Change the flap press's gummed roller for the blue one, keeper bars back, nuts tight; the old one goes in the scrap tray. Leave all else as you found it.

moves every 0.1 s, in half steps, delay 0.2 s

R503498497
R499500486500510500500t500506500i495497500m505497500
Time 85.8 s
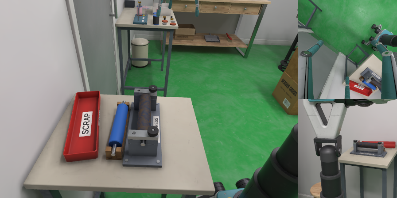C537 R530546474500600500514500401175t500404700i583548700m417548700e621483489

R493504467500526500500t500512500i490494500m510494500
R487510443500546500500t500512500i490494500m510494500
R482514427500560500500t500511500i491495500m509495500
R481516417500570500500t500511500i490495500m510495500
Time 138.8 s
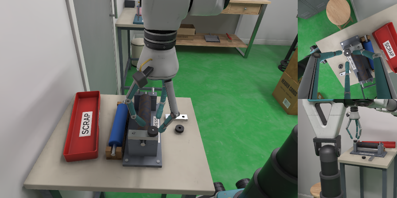C537 R506584336500600501446500584041t500473700i524514700m476513700e531524423

R503512497
hold
hold
hold
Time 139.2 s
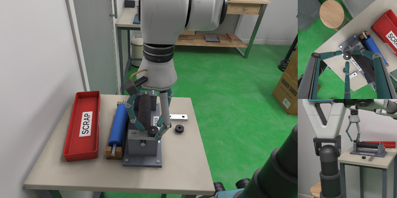C537 R505589336500600500463500593041t500473700i524514700m476513700e532528423

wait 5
R502498499500496500500t500506500i495497500m505497500
R500498497500494500500
R500498497500492500500t500506500i495497500m505497500
R500498497500490500500t500506500i495497500m505497500
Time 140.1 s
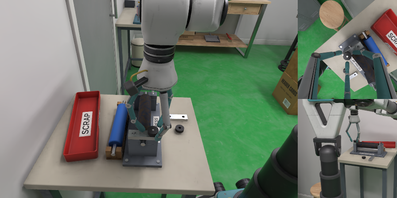C537 R506589336500600500463500593039t500474700i523513700m477513700e532528423

R502498499501490502500t500506500i495497500m505497500
R502498499501488502500t500501500i495497500m505497500
R502498499501482502500t500508497i492495497m509495497
R502498499502472499500t500520492i477486489m524487489
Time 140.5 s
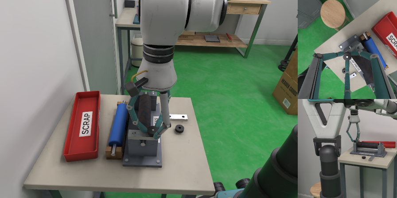C537 R505589336500600500459500591026t500481700i517510700m483510700e532528423

R503498497502452499500t500532486i464478480m538480480
R503498497500432500500t500534485i462476479m541478478e495480507
R503496500500402500500m539477478
R503496500500378500500t500532487i464474479m539476478
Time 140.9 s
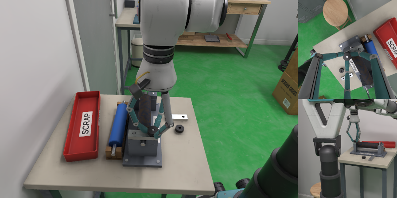C537 R505590336500600500446500584022t500482699i514510699m485509699e532527423

R503496500500362500500
R503496500500354500500
R503496500500352500500e494470508
R503496500500352500500
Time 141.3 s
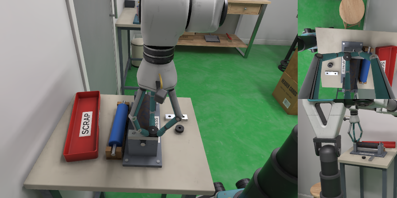C537 R505590336500600500407500538021t500483699i514510699m486509699e531523424

R502494499502352499500
R502494499502352499500
R502494499501352502500
R502494499500352500500i464473479m538475479e495472507
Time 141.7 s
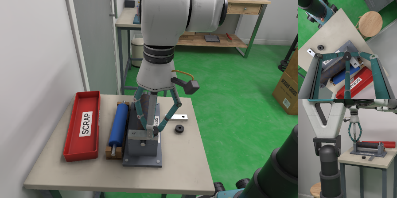C537 R505589336500600500410500457021t500483699i514510699m486510699e529519424

R503494500500352500500
R500494500500350500500
R502494499501350502500
R502494499501352502500
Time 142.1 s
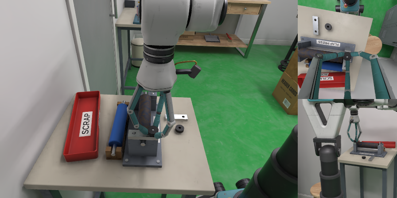C537 R505589336500600500472500404021t500483699i514510699m486509699e529515425

R502494499501352502500e494472499
R502494499501352502500i464472479m538474478
R502494499500352500500
R502494499500352500500
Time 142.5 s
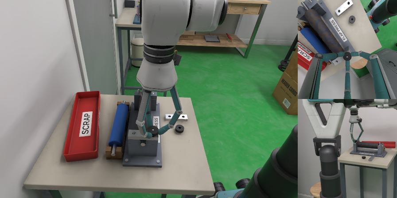C537 R505589336500600500552500415021t500483699i514510699m486509699e528512425

R502494499500352500500
R502494499501350502500
R502494499501350502500e496476498
R502494499501350502500
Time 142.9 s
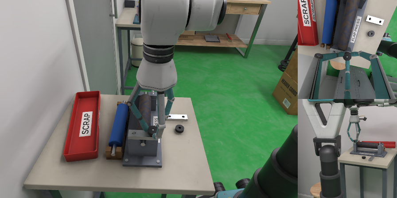C537 R505589336500600500598500481021t500483699i514510699m485509699e527509425

R502494499500352500500
R502494499500360500500
R502494499500398500500t500532487i465471479m538474478
hold
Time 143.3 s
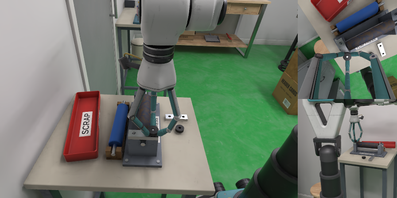C537 R505589336500600500579500561021t500483699i514510699m485509699e527505424

hold
hold
hold
hold
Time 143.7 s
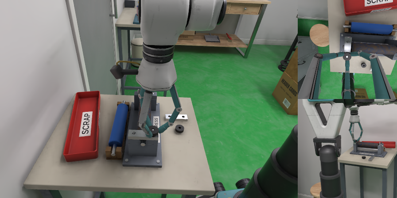C537 R505589336500600500545500589021t500482699i514509699m485509699e526504424

R503494497500502500500t500517494i482485491m520486491
R503494497500506500500t500499500i500500501m500500501
R503494497500508500500i501500500m499500500
R502494499498518501500t500499500i501501500m499501500
R502496499498554501500t500499500i501501499m499500499
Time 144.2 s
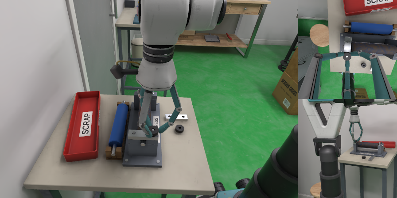C537 R505589336500600500547500588024t500481699i515510700m484510700e526504424

R502498499500596500500t500498500i501501499m499500499e503510503
R503500497500628500500t500495500i505502500m495502499
R503500497500642500500t500495500m495502499
R503500497500646500500m496502500e503514503
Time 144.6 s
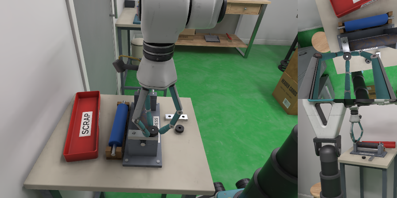C537 R505588336500600500573500568029t500479699i517511699m481511700e527505425

R503498497500648500500i502501500m499500500
R502498499500648500500
R503498497500648500500
R503498500500648500500
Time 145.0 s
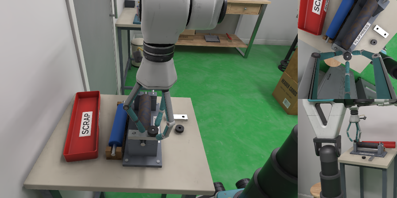C537 R505589336500600500600500493038t500474699i522513699m477513699e527507425

R504498499500648500500e504516502
R502498499500648500500
R503498497500648500500
R503498497500650500500
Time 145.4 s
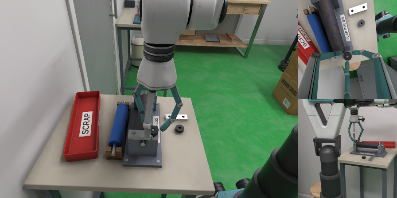C537 R505589336500600500562500421038t500474699i522513699m477513699e528511425

R502498499500650500500e504518502
R502498499500648500500
R502498499500648500500
R503498497500648500500
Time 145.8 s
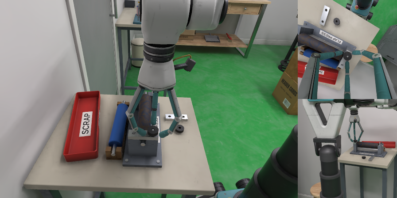C537 R505589336500600500483500402038t500474699i522513699m477513699e528514424

R502498499498648501500
R503498497498648501500e507522502
R502498499498648501500
R502498499500648500500
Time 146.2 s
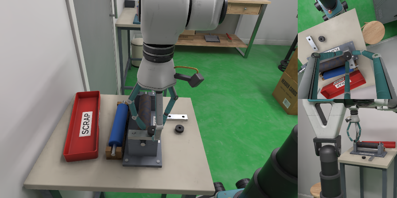C537 R505589336500600500415500447038t500474699i522513699m477513699e529518424

R502498499500648500500
R503498497500648500500e507524499
R503496497500648500500
R503498497500648500500
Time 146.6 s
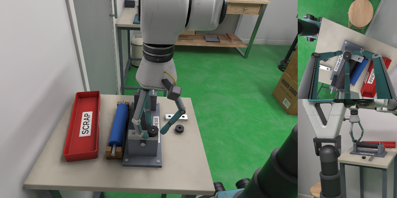C537 R505589336500600500404500527038t500474699i522513699m477513699e530522424

R503498497500640500500
R502498499500602500500
R502498499501558502500
hold
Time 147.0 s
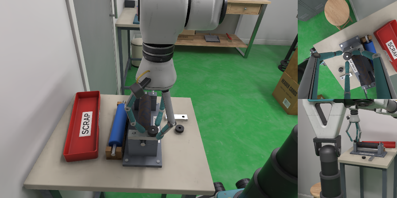C537 R505589336500600500453500589038t500474699i522513699m477513699e531526423

hold
R504498499500500500500
hold
R504498499500498500500t500504500i496497500m504498500
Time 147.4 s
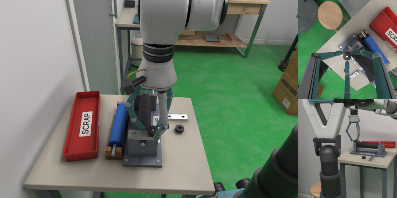C537 R505589336500600501469499595038t500474699i522513699m477513699e532528422

R503498497500494500500
R503498497500492500500i496498500
R503498497500490500500t500504500i496498500m504498500
R503498500500490500500i496498500
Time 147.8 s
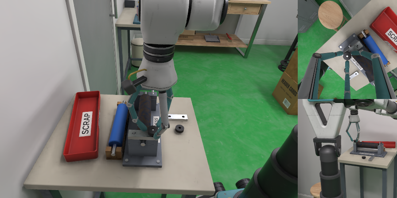C537 R505589336500600500467500594031t500478699i519510699m481511699e532528423

R503498500500490500500t500504500i500499500m503498500
R504498499500466500500t500499501m504498501e498488507
R503498497500424500500t500499500m504498500
R503498497500386500500t500505499i493496498m504498499
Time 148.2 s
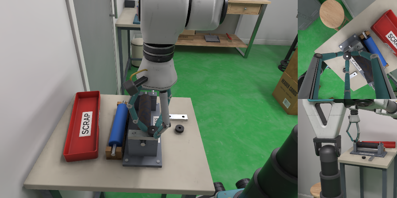C537 R505589336500600500462500592026t500480699i518510700m484509699e532527423

R502498499500362500500t500513495i483491494m513494494
R502496499500356500500t500512496m514493494e493470511
R502496499500352500500t500512496i483488493m517493493
R502496499500352500500t500512496i483486493m519493493
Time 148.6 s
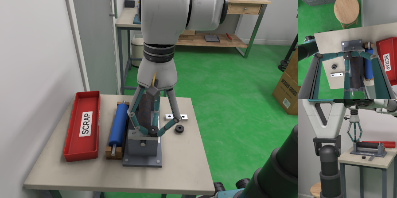C537 R506589336500600500416500554023t500482699i516511699m484507699e531524424

R502496499500352500500m519494493
R503496497500352500500e495472507
R503496497500352500500i483486493
R503496497500352500500
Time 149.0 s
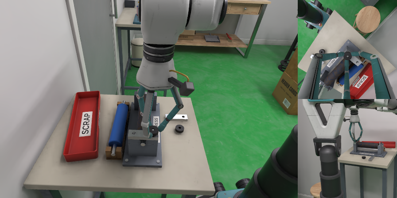C537 R505589336500600500404500474022t500483698i516511699m485506699e530520424

R503496497500352500500
R503496497500352500500e495474504
R506496498501350502500t500513496i480484491m522493492
R506496498501350502500t500515495i478482490m525492490
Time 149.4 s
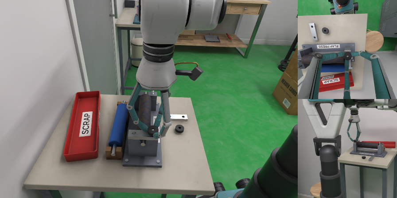C537 R505589336500600500455500411022t500483698i516511699m485506699e529516425

R506496498501350502500t500518494i475481488m528491489
R504496499502352499500
R504496499502352499500
R506496501502352499500t500517494i476481489e496476501
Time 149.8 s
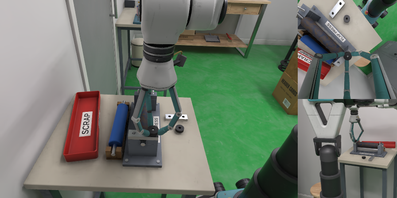C537 R505589336499600500536500407022t500483698i515511699m485506699e528512425

R506496501501352502500
R506494501501352502500
R506496501501352502500i476480488m528492489
R504496502500352500500
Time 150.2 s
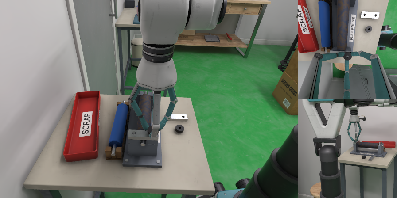C537 R505589336500600500593500464022t500483698i515510699m485506699e527509425

R504496502500352500500e499480506
R503494503500352500500
R503494503501352502500m528493489
R501496502501376502500
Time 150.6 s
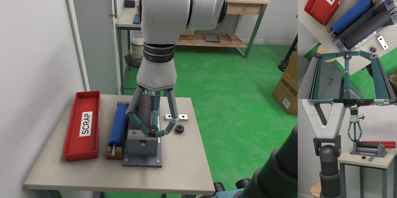C537 R506589336500600500589500545022t500482698i516509699m485506699e527507425

R501496502501420502500
hold
hold
Ri474483488
